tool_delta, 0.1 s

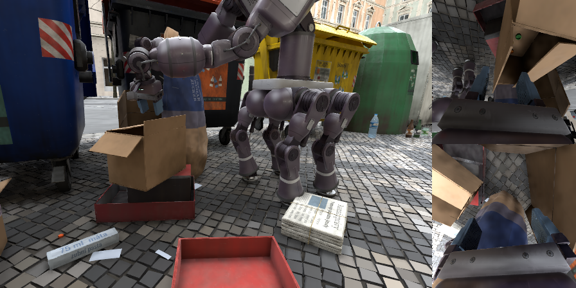R -389 -63 1228, 0 100 0, -47 0 88, 94. L -235 65 803, 7 92 38, -94 -6 33, 52. Camera 529, 1 23 97, 100 -3 0

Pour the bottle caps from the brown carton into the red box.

R500500500 L534501510502510506481
